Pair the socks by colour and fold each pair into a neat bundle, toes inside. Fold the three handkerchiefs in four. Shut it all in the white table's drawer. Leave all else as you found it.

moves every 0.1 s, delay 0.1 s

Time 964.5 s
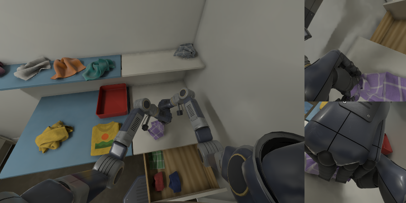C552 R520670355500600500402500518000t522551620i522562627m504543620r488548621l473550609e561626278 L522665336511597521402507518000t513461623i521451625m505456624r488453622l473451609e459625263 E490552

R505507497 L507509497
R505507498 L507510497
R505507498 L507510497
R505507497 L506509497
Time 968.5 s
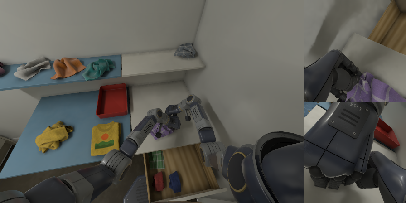C552 R534685355500600500401500513000t522551620i522562627m504543620r488548621l473550609e564626278 L538684335511597521401508514000t513460622i522453625m504455625r488453622l473451609e467621267 E490552

R510500501500497500500 L510500502501496500500
R510499501500496500500 L510500502500496500500i496509496
R509500501500496500500 L509500502500497500500
R508500501500497500500 L508500501501497500500
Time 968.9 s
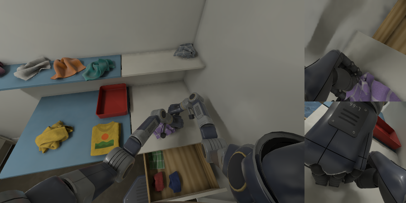C552 R538685356500600500400500509000t522551620i522562627m504543620r488548621l473550609e565624281 L543685336509597522401507509000t513459622i524454624m504455625r488453622l473451609e470619268 E490552

R506500500500498500500 L506501499500497500500i498510495
R503500499 L504499500
R501499499
hold
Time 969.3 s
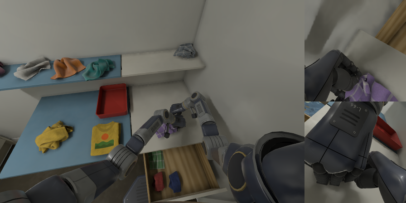C552 R542686357500600499400500505000t522551620i522562627m504543620r488548621l473550609e566623283 L546685338508597522400507504000t513459622i522453624m503455625r488453622l473451609e472617270 E490552

hold
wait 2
L498499497
L498498497
hold
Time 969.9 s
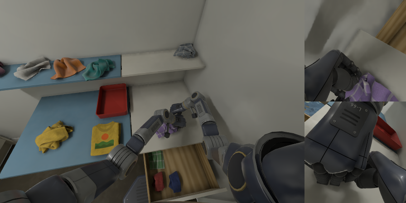C552 R542686357500600500400500505000t522551620i522562627m504543620r488548621l473550609e566623284 L547685338508597522400507504000t514459622i522453624m503455625r488453622l473451609e472617270 E490552

hold
hold
hold
Re504501505 L499498498e503502503
Re505507504 Le501508501
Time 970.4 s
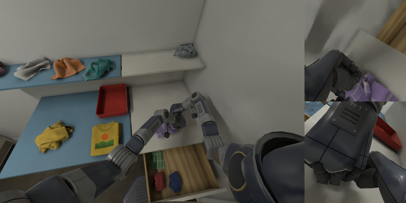C552 R542686357500600499400500505000t522551620i522562627m504543620r488548621l473550609e566623284 L546685338508597522400507504000t514459622i522453624m503455625r488453622l473451609e472617270 E490552

R499498498e503511503 Le500513501
Re502513503 Le500514502
R500499498500499500500e502515504 Le501516502
Re502515505 Le501516503
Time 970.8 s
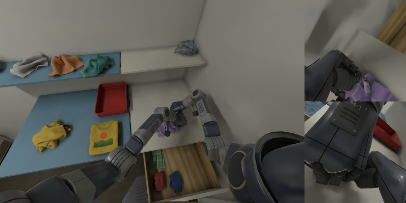C553 R541682356500600500400500504000t522551620i522562627m504543620r488548621l473550609e567625282 L546681337508597522400507504000t514459622i522453624m503455625r488453622l473451609e471620267 E490552

R499499499e502514505 Le501514503
R499499499e502511505 Le501511504
Re502508505 Le502508504
L499500499
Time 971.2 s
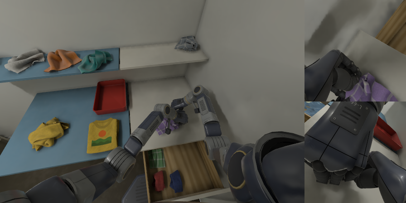C553 R538673358500600500400500503000t522551620i522562627m504543620r488548621l473550609e565623284 L543672339508597522400507504000t514459622i522453624m503455625r488453622l473451609e467620269 E490552

hold
hold
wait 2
R500500499t498522486i497474489m500502501r500502500l499503500 Lt503492497i498507497m501501499r500497500l499498500
R501500499t496502497i498489495m499514504r499512501l498510501 L500500498t502503500i499495501m500489502r500492500l497489501
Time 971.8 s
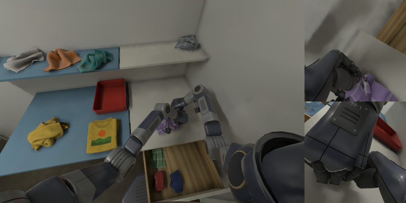C552 R537673359500600500400500504000t522551620i522562627m504543620r488548621l473550609e563624285 L541672339508597522400507505000t514459622i522453624m503455625r488453622l473451609e465621270 E490552

R501500498t493478503i498506498m499527505r499522501l499519501 L501500499t501517502i500480502m498475503r499477501l498481501
R502500498501500499500t493469504i498512499m500528504r500518500l501522500 L502500499t501522503i500475502m500478501r499475500l500477500
R502500499t495467504i499515500r501510499 L502500499501500499500i499482500m501487499r500482500l501485499
R502500499t498483502i500509501r501508499 L502500499i499488499m501491498r501492499l502491499
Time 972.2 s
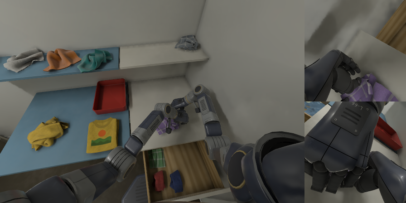C552 R538673359500600500400500504017t516535623i521566625m503566625r487567622l471568610e563624285 L542672340508597522400507505021t515472624i522438626m503434627r487434623l471433611e465620271 E490552

R503500499t500495500i500502500l500504499 L501501499l501496499
R503500499500501499500t500501500 L502500499
R502500499l500501500 L502500499r500499500
R502500498t500501500 L502500499
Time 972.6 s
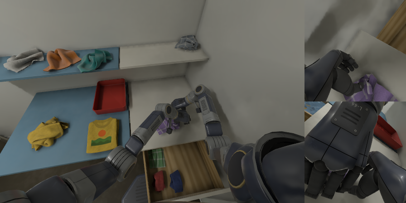C552 R539673359501600500400501505041t515518624i521574626m504574625r488574621l472576609e564624285 L543673340509597522400508505040t515481625i521426625m504426625r488426622l473424609e466620271 E490552

R502500498 L502500498500500499500
R502500499 L502499499
R502500499 L501500499
R501500499500500499500
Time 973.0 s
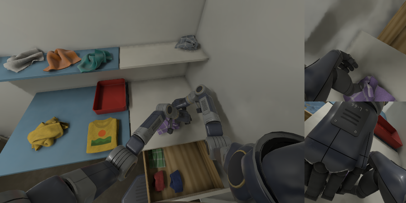C552 R540674359501600500400501505040t515519624i521574625m504574625r488575621l472577609e564624285 L545673340510597522400509505040t515481625i521426625m504426625r488425622l473424609e467619271 E490552

L500500498
hold
hold
hold
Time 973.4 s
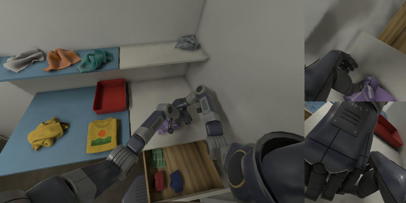C552 R541674359502600500400502505040t515519624i521574625m504574625r488575621l472576609e564624285 L545673340510597522401509505040t515481625i521426625m504426625r488425622l473424609e467619271 E490552

R499494499 L498494498
R499488499 L498488498
R500484499 L498484498
R500482500 L498483498
